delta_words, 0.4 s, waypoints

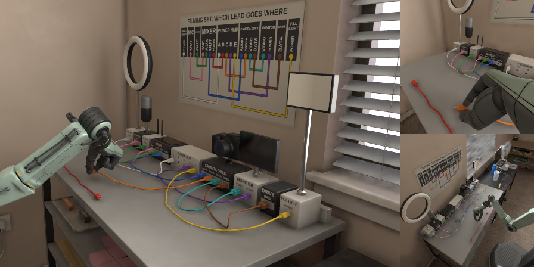R -342 376 1116, -47 85 24, 51 3 86, 1, tips 19 42 148, 21 70 150, 8 53 78, -14 50 70. Base. Camera 1217, 1 22 98, 100 -3 0

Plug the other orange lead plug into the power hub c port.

R right 28 up 33 away 5 cw 14 close 1t501509498i501492498m500500499r500501499 B500500500
